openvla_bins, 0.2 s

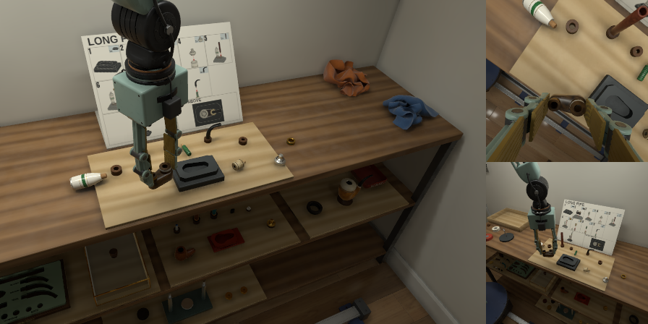R -191 11 874, -9 73 67, 59 -51 63, 62. Camera 732, 9 -74 -67

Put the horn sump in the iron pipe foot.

135 122 132 133 87 92 76
